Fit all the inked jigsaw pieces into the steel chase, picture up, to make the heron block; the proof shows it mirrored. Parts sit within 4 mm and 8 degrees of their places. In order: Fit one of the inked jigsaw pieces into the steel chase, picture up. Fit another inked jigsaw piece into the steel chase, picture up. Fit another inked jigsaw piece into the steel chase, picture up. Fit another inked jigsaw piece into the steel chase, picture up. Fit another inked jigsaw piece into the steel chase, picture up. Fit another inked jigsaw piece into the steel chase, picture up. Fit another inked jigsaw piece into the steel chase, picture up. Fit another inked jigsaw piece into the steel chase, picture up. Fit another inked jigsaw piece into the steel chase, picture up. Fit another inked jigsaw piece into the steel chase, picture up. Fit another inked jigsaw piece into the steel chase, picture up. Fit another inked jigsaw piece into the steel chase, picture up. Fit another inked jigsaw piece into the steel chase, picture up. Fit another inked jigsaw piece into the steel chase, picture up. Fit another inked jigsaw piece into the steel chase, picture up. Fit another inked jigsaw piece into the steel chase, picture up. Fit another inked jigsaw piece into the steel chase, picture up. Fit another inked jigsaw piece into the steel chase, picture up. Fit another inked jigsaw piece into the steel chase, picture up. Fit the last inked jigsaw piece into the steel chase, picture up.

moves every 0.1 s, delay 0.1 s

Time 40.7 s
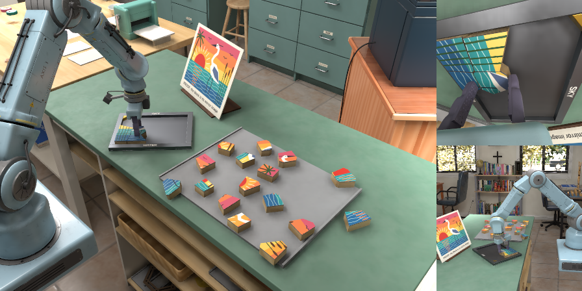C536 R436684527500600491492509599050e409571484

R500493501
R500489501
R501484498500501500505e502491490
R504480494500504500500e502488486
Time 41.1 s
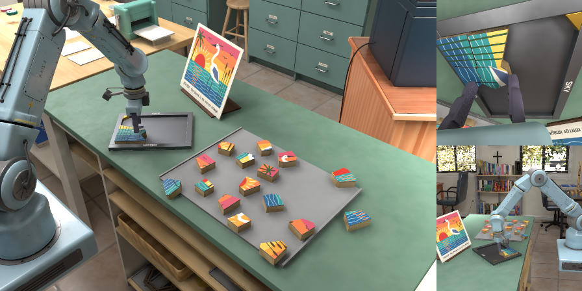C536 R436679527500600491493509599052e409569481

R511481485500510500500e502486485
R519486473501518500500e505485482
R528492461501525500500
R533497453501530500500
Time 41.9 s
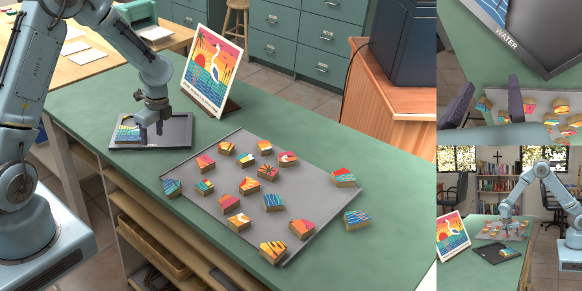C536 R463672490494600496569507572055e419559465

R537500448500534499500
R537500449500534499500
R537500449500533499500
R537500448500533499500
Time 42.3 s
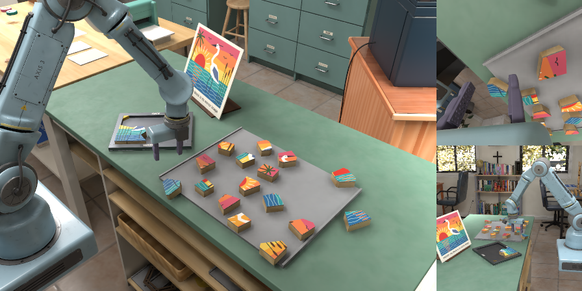C536 R477672471495600499594505535055e428559458

R538500448500534499500
R537500449500534499500
R537500448500533499500
R537500448500533499500
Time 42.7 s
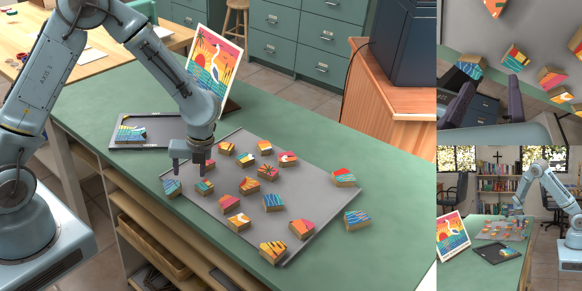C536 R494672448496600501599504484055e439562453

R537501448499534499500
R537500448499534499500
R537500449499533499500
R537500448499533499500
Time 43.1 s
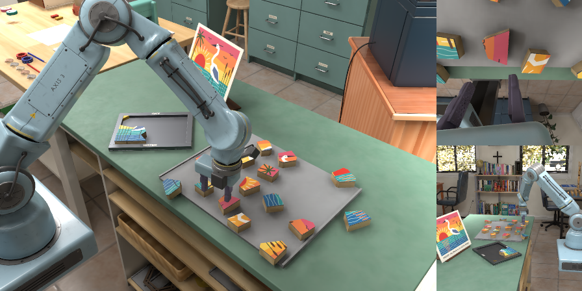C536 R510672425498600501577503437055e452570448

R537500448499534499500
R537500448499534499500
R534501452499531499500
R530504458499527499500
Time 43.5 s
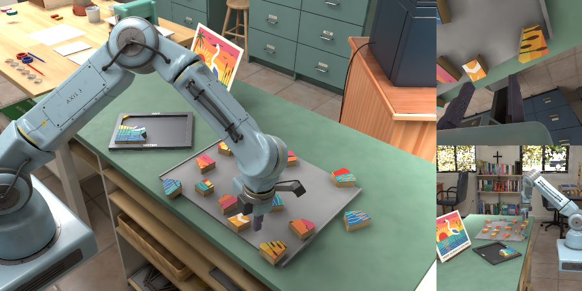C536 R527673403499600501537501407055e466582441

R523507468499520499500
R514510481499512500500
R506510492500506500500
R502508498
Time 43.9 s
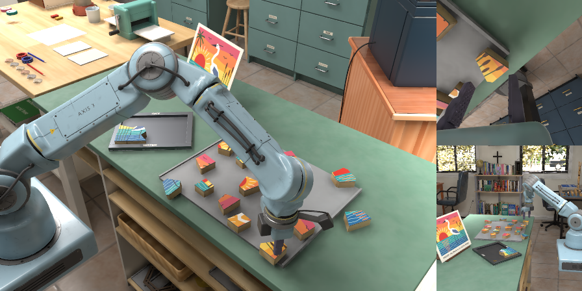C536 R534676393499600500515500401055e473591436

R501505500
hold
hold
hold
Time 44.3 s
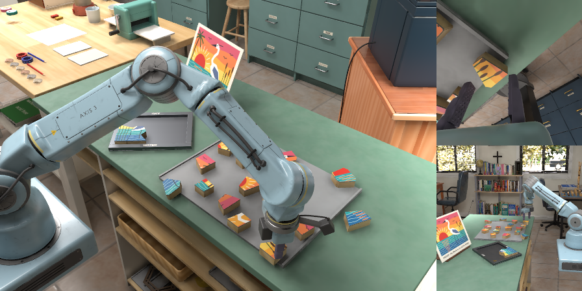C536 R534678393500600500516500401055e474592436

hold
R500505500
R501510500499500500500
R501511500
R500509501
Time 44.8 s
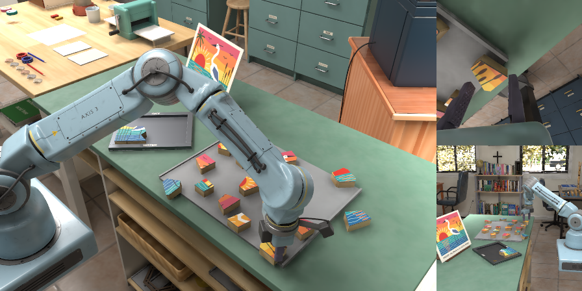C536 R534681393500600499516499401055e475594436

R499506501
R500505502
hold
R500501500500500500487
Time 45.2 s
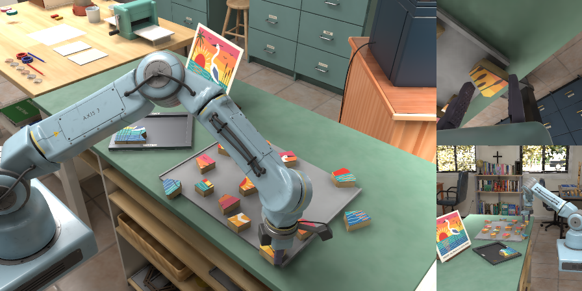C536 R534683394500600499516499401055e475595437

hold
hold
hold
R500500500500499500492
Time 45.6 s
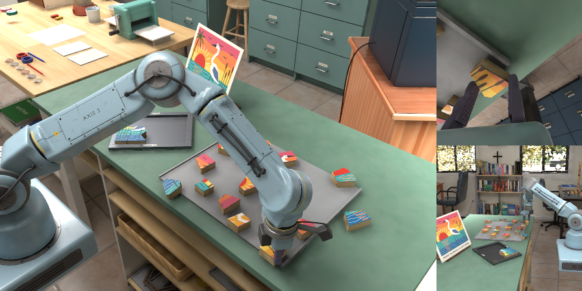C536 R534683394500600499515499401047e475595437

hold
hold
R500496500
R500490500
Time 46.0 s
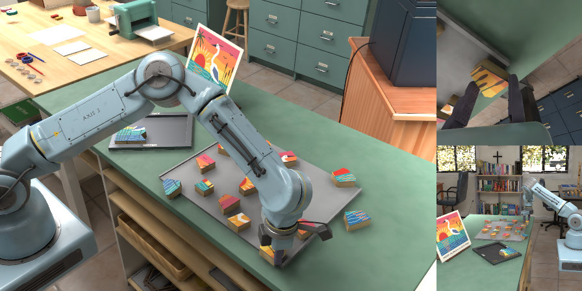C536 R534683394500600499516499401046e475594437

R500483500
R499479501
R497480504500499500500
R494485509500496500500
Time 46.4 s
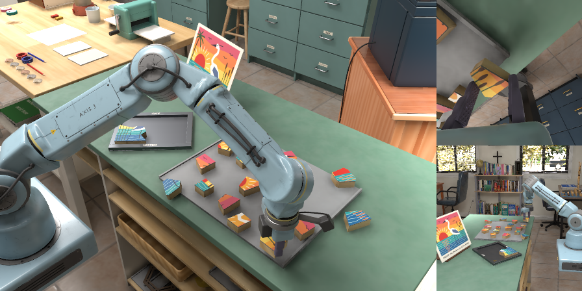C536 R533675394500600499517499401046e472590437

R485490521500489500500
R477494534501483500500
R470497544501478500500e472472519
R466499550501475501500e469471519
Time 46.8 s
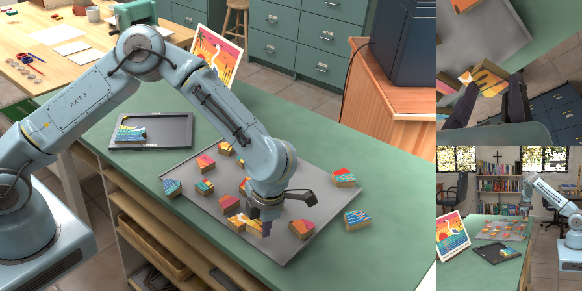C536 R524672408500600500540500409046e463579444

R464499552501474501500
R464500553501473501500
R464501552501473501500
R464500552501473501500
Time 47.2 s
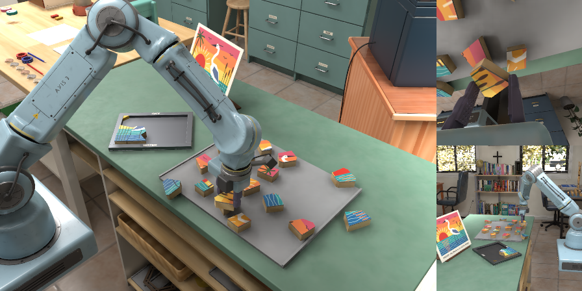C536 R508671431499600501574502432046e448569452

R464500551501474501500
R464500552500474502500
R464500552500474502500
R465500552501474501500
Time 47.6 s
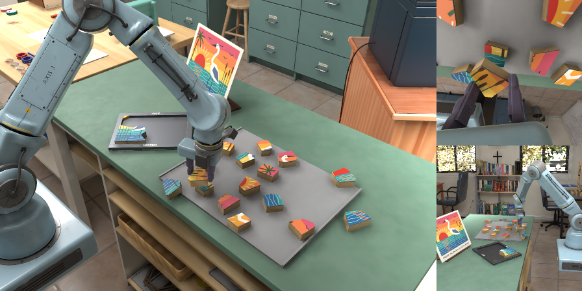C536 R491671454497600501594504467046e435563458

R465500551501474501500
R464500552500474501500
R464500552500473501500
R464499552500473502500
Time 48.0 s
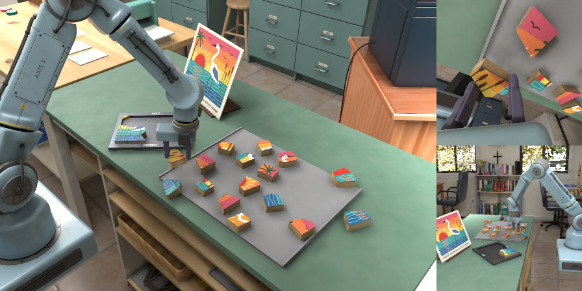C536 R475671476495600500600505507046e423560464

R464499552500473502500
R464500552500474501500
R465500552500474501500
R465500552500474501500
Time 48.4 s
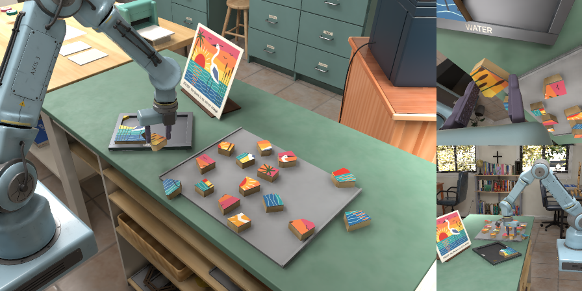C536 R459671499494600497588507546046e414561471

R464500552500473501500
R464500552499473501500
R464500552499474501500
R465500551500474500500
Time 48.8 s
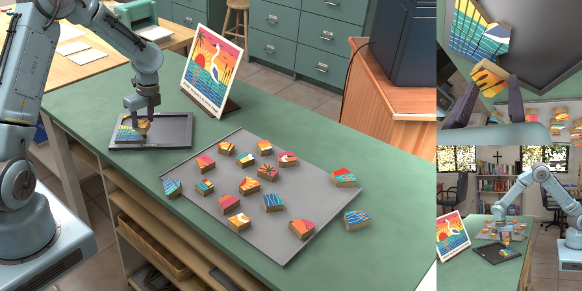C536 R443671522494600493563509577046e407566479

R468502546500476500500
R474504538499481500500
R483507526500487500500
R491508514500493501500
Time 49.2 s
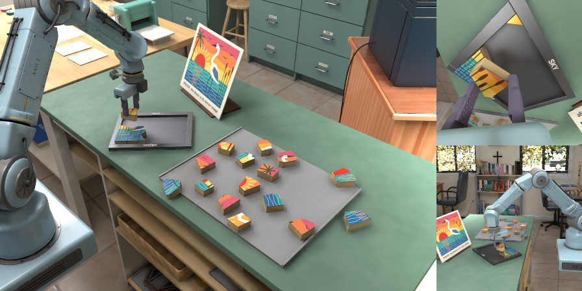C536 R431674539496600491536510593046e402572486

R497507505
R499505501
hold
R500501500
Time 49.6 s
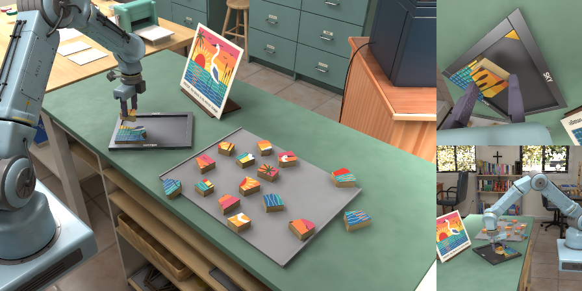C536 R431675540496599491535510593046e402573488

hold
hold
R500504500498500500500
R499507500496500501500
R499510500
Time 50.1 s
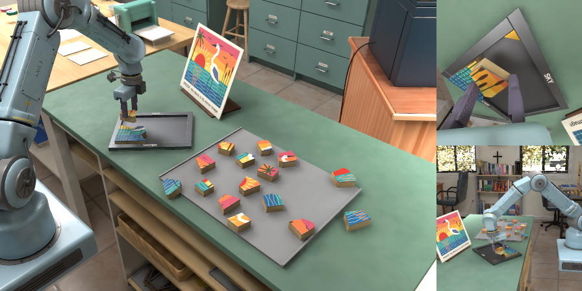C536 R430677540495599488535513593046e402575489

R500512499
R500514498
R499514498
R498509497
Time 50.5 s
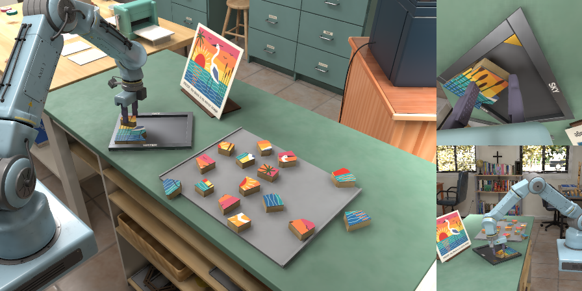C536 R430683539495599487535514593046e403578491

R498505497
hold
hold
hold
R500500500500500500510
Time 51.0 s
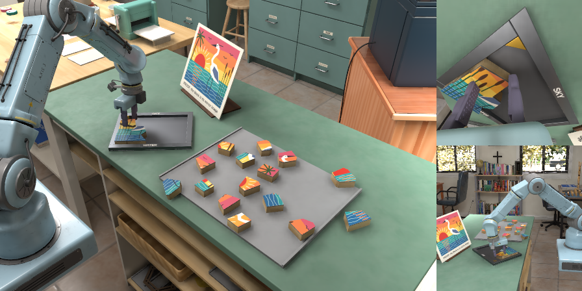C536 R430684539495599487535514593046e403578492

R500500500500500500505
hold
hold
R500499500
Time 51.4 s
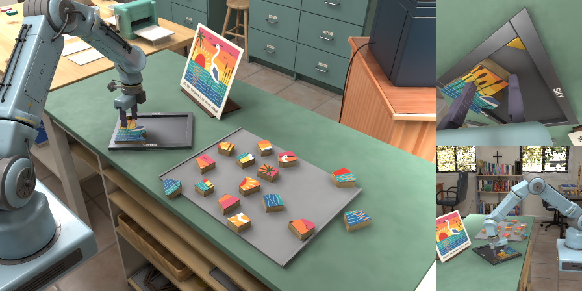C536 R430684539495599487535514593052e403578492

R500497500
R501493500
R501489501
R501486499500502500505
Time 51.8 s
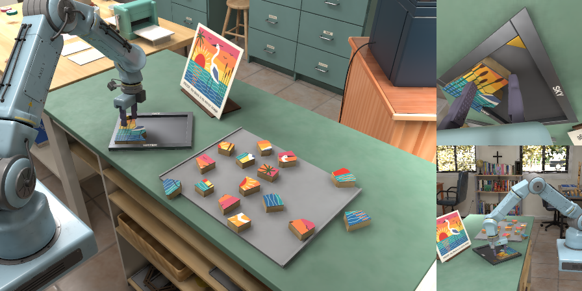C536 R430682539495599487535514593052e403577491

R502483494500504500500
R507483484500510500500
R513485472501518499500
R518489461502526499500
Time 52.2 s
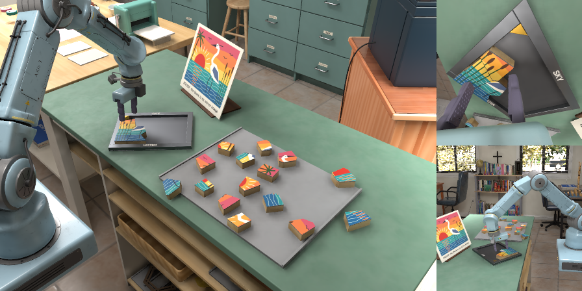C536 R432675534494599488546513588057e402570485

R521492453502532499500
R524496449501535499500
R525499447501536498500
R524500447501535498500
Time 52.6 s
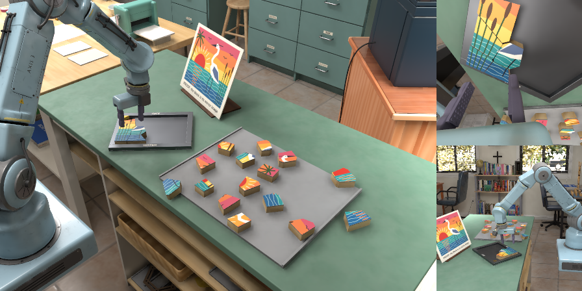C536 R442672513492600495582510556057e405562475

R523500448501535498500
R524500449500535498500
R525501448499535498500
R524500448500535498500
